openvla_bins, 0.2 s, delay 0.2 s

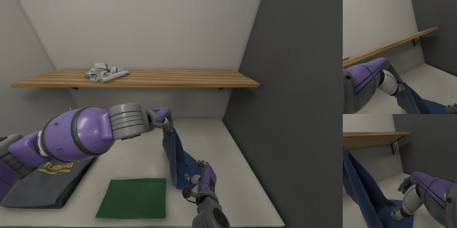R 95 242 495, -37 18 91, 76 -50 41, 55, tips 15 12 125, 21 81 125, 4 82 126, -12 82 121. L -3 56 451, 33 62 71, -14 77 -62, 0, tips 15 -41 124, 16 -56 125, 4 -53 124, -12 -49 122. Base. Head 0 34. Camera 1452, 0 -83 -56

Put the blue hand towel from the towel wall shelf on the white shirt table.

123 129 141 128 128 128 147 128 128 128 128 128 128 128 128 128 128 128 128 128 128 128 128 128 128 0 128 128 128 128 128 128 128 128 128 128 128 128 128 128 128 128 128
